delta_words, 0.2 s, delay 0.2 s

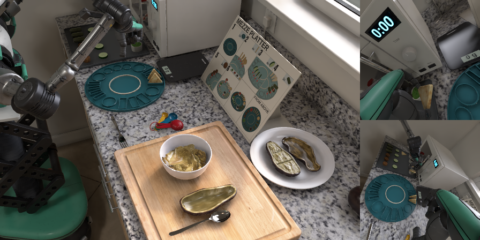R -179 683 1087, 0 100 0, 12 0 99, 29, tips 16 16 107, 16 78 108, 6 43 75, -10 41 66, -21 39 59. L -220 866 1475, -3 100 0, -79 -2 -62, 33, tips 15 -14 124, 15 -80 125, 6 -45 63, -10 -43 56, -22 -42 51. Base. Camera 973, 0 67 74, 100 0 0

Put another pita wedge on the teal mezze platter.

R right 0 close 1t500501500m500500500r500500499l500500500 L right 70 down 9 near 98 tipnear 20 cw 6 tipright 14 close 15t500488499i501512499m500500500r500501500l500500500
